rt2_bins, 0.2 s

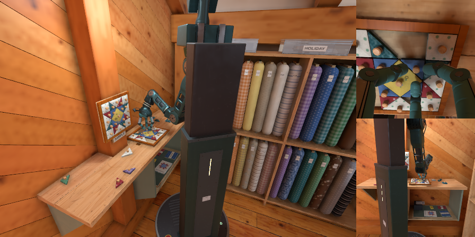R 382 244 50, 0 0 -100, 41 -91 0, 29, tips 0 -23 151, 20 11 151, -19 11 151. Base. Camera -746 324 635, 87 -25 -42, -27 -96 1

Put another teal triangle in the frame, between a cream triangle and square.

0 139 124 138 131 127 122 197 128 128 128 128 128 128 127 128 129 128 128 128
